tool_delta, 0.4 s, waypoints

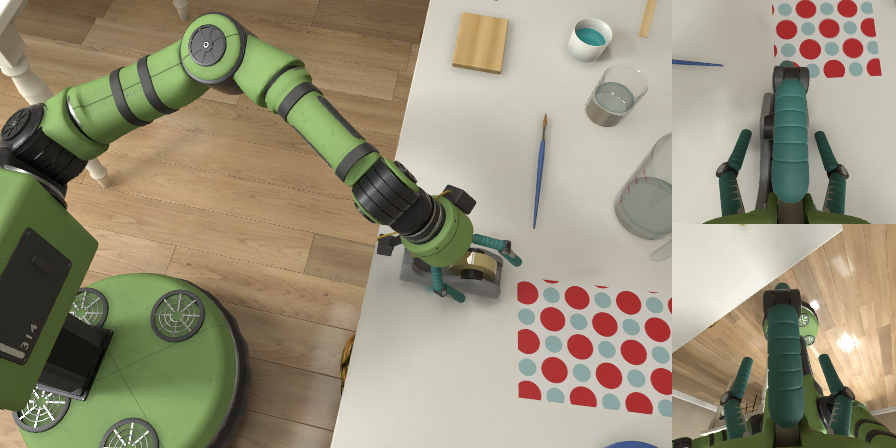R -86 604 -96, 0 100 0, -23 0 -97, 102. L 203 756 288, 66 74 -14, 18 -33 -92, 97. Camera 1604, -1 90 43, 100 1 0

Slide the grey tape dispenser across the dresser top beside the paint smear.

R500500500 L499498491500500500499
